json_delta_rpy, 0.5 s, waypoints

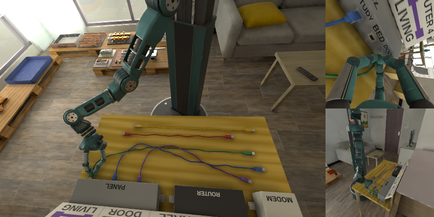R 672 -18 45, 73 44 -52, 67 -60 43, 5, tips 0 -14 152, 1 1 149, -14 8 152. Base. Camera 574 367 684, -42 -39 -82, -57 82 -10

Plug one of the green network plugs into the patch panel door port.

{"arm": {"position": {"x": 5.2, "y": 2.7, "z": 0.2}, "rotation": {"roll": 0.0, "pitch": 0.0, "yaw": -0.1}, "grip": 0.00, "thumb": {"thumb_x": -1.0, "thumb_y": 10.8, "thumb_z": -4.9}, "index": {"index_x": -5.7, "index_y": -2.8, "index_z": -3.0}, "middle": {"middle_x": 12.0, "middle_y": -10.0, "middle_z": -7.3}}, "base": {"forward": 0.1, "left": 0.0, "turn_left": 0.0}}
